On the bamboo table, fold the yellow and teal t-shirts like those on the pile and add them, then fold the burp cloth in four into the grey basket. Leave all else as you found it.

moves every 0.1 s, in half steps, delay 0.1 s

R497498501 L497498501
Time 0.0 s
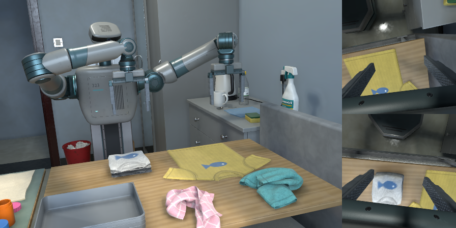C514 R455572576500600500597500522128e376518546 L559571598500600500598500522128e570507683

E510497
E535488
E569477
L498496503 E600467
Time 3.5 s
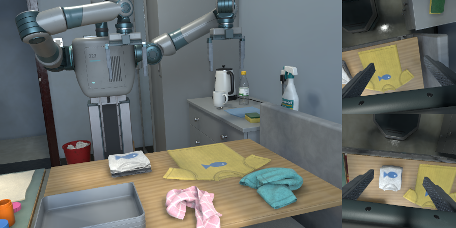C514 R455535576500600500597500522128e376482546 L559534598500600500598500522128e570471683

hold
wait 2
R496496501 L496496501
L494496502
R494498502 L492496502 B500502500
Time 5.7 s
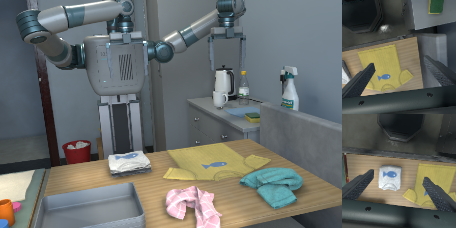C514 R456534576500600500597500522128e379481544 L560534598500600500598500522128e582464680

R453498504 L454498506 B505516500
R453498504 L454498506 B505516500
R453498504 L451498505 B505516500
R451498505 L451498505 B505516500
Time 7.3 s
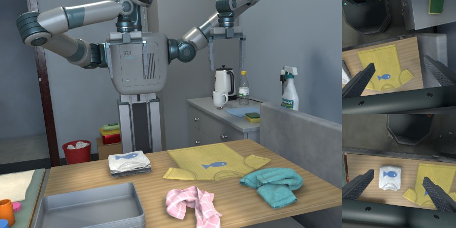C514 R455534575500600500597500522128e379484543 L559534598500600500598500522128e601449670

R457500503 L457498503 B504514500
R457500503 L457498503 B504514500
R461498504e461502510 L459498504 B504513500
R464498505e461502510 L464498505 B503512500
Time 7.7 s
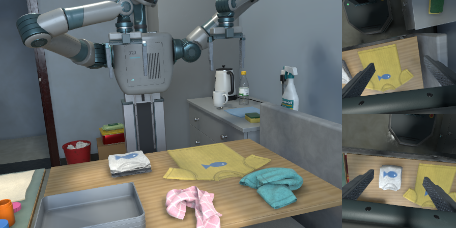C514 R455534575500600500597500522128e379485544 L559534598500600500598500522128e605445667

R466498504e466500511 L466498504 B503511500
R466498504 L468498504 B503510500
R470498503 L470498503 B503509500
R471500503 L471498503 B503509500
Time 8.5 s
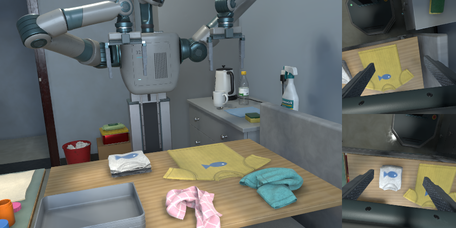C514 R455534575500600500597500522128e378485546 L559534598500600500598500522128e608440662

R486500502 L486498502 B501504500
R488498502
L492498502 B501501500
hold
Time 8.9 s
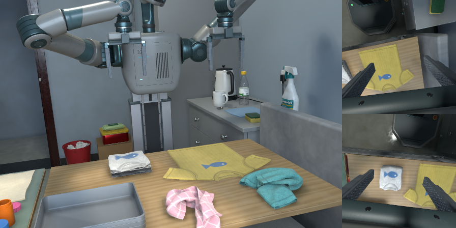C514 R454534575500600500598500522128e377486547 L558534598500600500598500522128e609439661

hold
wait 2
E498501
E483509
E455522
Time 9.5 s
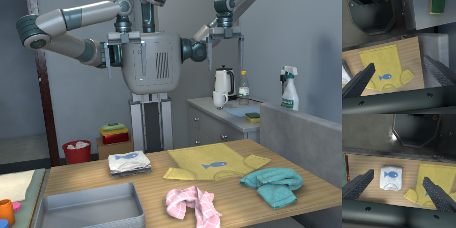C514 R454534575500600500598500522128e377486547 L558534598500600500598500522128e608438660

E420539
E389554
E370563
E365566
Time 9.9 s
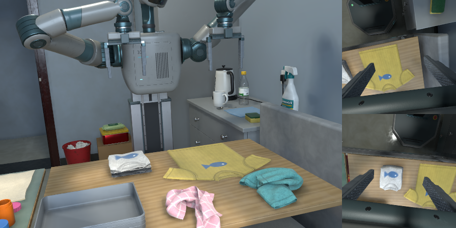C514 R454534575500600500597500522128e377486547 L558534598500600500598500522128e608438660

E375561
E399549
E435531
hold
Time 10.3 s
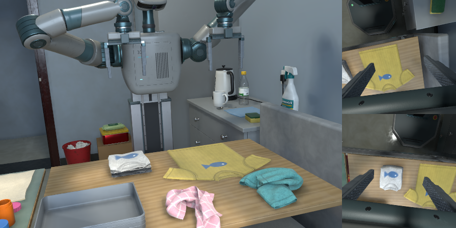C514 R454534575500600500597500522128e377486547 L558534598500600500598500522128e608438660

hold
hold
hold
hold
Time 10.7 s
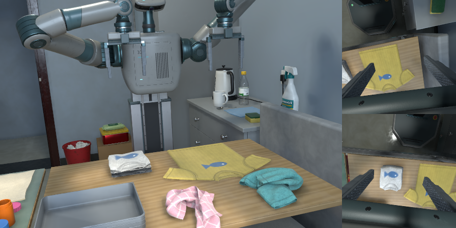C514 R454534575500600500597500522128e377486547 L558534598500600500598500522128e608438660

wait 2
R499500504
R497500508502502501500
R497504514506502500500
R496506522512504502500
R496508530516506502500
R494510540520508503500e496510499
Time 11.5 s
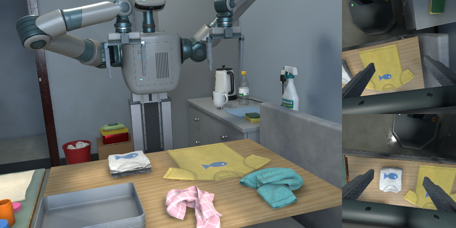C514 R454535577499600503598500521128e377487547 L558534598500600500598500522128e608438660

R493512550526512505500e494510500
R492512559532514505500e491512501
R493508568536516506500e492516499
R492504576542518508500e490518499
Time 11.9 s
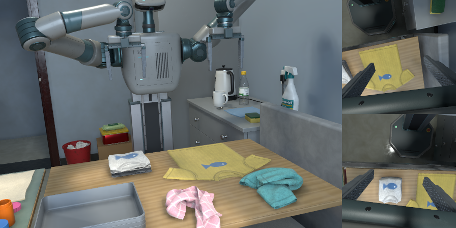C514 R453537584498599516599500516128e376488546 L558534598500600500598500522128e608438660

R493500585545522510500e492524497
R494494589551526512500e490528499
R496486594556530516500e490528499
R499474597559532519500e488530498
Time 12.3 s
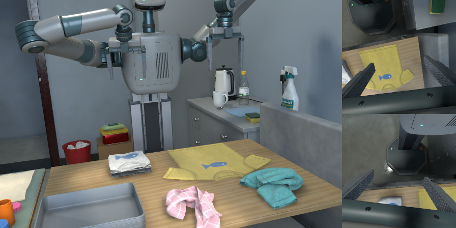C514 R452537596496592539600503505128e375491546 L558534598500600500598500522128e608438660

R504462597564534523500e488530498
R509450594567538526500e487532500
R515438588572542530500e482534502
R524426581575544535500e483540500
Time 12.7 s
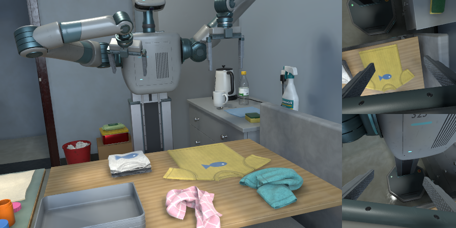C514 R452533609496577564599513491128e373495546 L558534598500600500598500522128e608438660

R534416567577546540500e485540501
R543408551581548546500e484540503
R554402532584548551500e480540503
R566400511587548554500e482542504
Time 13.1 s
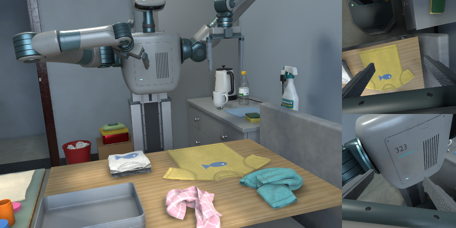C514 R457520623504540592588543477128e371500546 L558534598500600500598500522128e608438660

R577402485589548559500e479542505
R586410460594548565500e480540508
R595424434595546572500e480542508
R604444410599546575500e480542510
